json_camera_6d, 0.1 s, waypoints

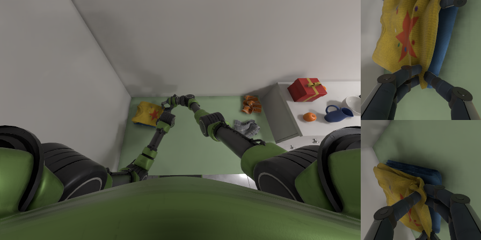R -134 -95 976, -67 33 66, 73 45 52, 1, tips 0 -7 145, 12 12 147, -12 11 147. L -159 24 919, -62 5 78, 76 30 58, 1, tips 0 12 145, 12 -6 147, -12 -6 148. Base. Head 0 64. Camera 1683, 0 -43 -90
{"right": {"position": [-0.134, -0.095, 0.976], "rotation": [0.125, -0.828, 0.546, 0.730, 0.450, 0.515], "gripper": 0.001, "thumb": [0.000, -0.007, 0.145], "index": [0.012, 0.012, 0.147], "middle": [-0.012, 0.011, 0.147]}, "left": {"position": [-0.159, 0.024, 0.919], "rotation": [0.206, -0.954, 0.218, 0.757, 0.296, 0.583], "gripper": 0.001, "thumb": [0.000, 0.012, 0.145], "index": [0.012, -0.006, 0.147], "middle": [-0.012, -0.006, 0.148]}, "base": [0.000, 0.000, 0.000], "head": [0.002, 1.121]}

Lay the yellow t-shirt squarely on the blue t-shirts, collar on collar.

{"right": {"position": [-0.134, -0.095, 0.975], "rotation": [0.128, -0.830, 0.543, 0.735, 0.447, 0.509], "gripper": 0.002, "thumb": [0.000, -0.014, 0.144], "index": [0.012, 0.016, 0.145], "middle": [-0.012, 0.015, 0.145]}, "left": {"position": [-0.159, 0.023, 0.919], "rotation": [0.205, -0.953, 0.223, 0.758, 0.299, 0.580], "gripper": 0.001, "thumb": [0.000, 0.015, 0.144], "index": [0.012, -0.015, 0.146], "middle": [-0.012, -0.014, 0.146]}, "base": [0.000, 0.000, 0.000], "head": [0.015, 1.116]}
